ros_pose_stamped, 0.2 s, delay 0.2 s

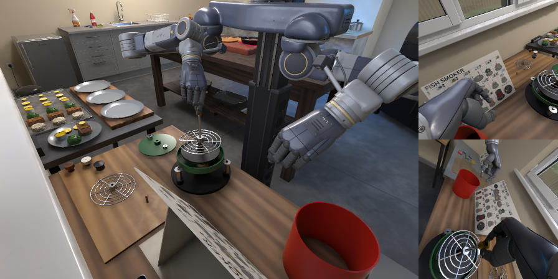R 344 35 275, 8 -3 -100, 50 87 2, 5, tips 16 33 124, 16 61 126, 7 45 63, -10 43 57, -22 42 52. L 370 350 280, -8 -37 -93, -98 21 0, 9, tips 15 -30 124, 15 -64 126, 6 -44 74, -10 -40 66, -21 -39 60. Base. Camera 741 526 582, -56 -61 -56, -74 67 0
right_pose: {position: {x: 0.3437, y: 0.0351, z: 0.2754}, orientation: {x: 0.259, y: 0.965, z: -0.002, w: 0.044}}
right_gripper: {position: 0.0053}
right_thumb: {thumb_x: 0.0161, thumb_y: 0.0325, thumb_z: 0.1244}
right_index: {index_x: 0.0159, index_y: 0.0608, index_z: 0.1257}
right_middle: {middle_x: 0.0066, middle_y: 0.0448, middle_z: 0.0633}
right_ring: {ring_x: -0.0104, ring_y: 0.0432, ring_z: 0.0569}
right_little: {little_x: -0.0223, little_y: 0.0420, little_z: 0.0517}
left_pose: {position: {x: 0.3705, y: 0.3501, z: 0.2801}, orientation: {x: 0.616, y: -0.763, z: 0.120, w: 0.151}}
left_gripper: {position: 0.0091}
left_thumb: {thumb_x: 0.0152, thumb_y: -0.0298, thumb_z: 0.1240}
left_index: {index_x: 0.0155, index_y: -0.0638, index_z: 0.1258}
left_middle: {middle_x: 0.0065, middle_y: -0.0440, middle_z: 0.0738}
left_ring: {ring_x: -0.0101, ring_y: -0.0405, ring_z: 0.0661}
left_little: {little_x: -0.0214, little_y: -0.0391, little_z: 0.0599}
base: {forward: 0.0000, left: 0.0000, turn_left: 0.000}

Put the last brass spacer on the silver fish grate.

right_pose: {position: {x: 0.3439, y: 0.0344, z: 0.2659}, orientation: {x: 0.259, y: 0.965, z: -0.002, w: 0.044}}
right_gripper: {position: 0.0000}
right_thumb: {thumb_x: 0.0163, thumb_y: 0.0396, thumb_z: 0.1225}
right_index: {index_x: 0.0169, index_y: 0.0534, index_z: 0.1236}
right_middle: {middle_x: 0.0066, middle_y: 0.0449, middle_z: 0.0635}
right_ring: {ring_x: -0.0105, ring_y: 0.0432, ring_z: 0.0568}
right_little: {little_x: -0.0214, little_y: 0.0412, little_z: 0.0517}
left_pose: {position: {x: 0.3704, y: 0.3501, z: 0.2801}, orientation: {x: 0.616, y: -0.763, z: 0.120, w: 0.151}}
left_thumb: {thumb_x: 0.0153, thumb_y: -0.0295, thumb_z: 0.1241}
left_index: {index_x: 0.0155, index_y: -0.0637, index_z: 0.1255}
left_middle: {middle_x: 0.0062, middle_y: -0.0433, middle_z: 0.0734}
left_ring: {ring_x: -0.0101, ring_y: -0.0401, ring_z: 0.0658}
left_little: {little_x: -0.0211, little_y: -0.0387, little_z: 0.0591}
base: {forward: -0.0002, left: 0.0000, turn_left: 0.000}
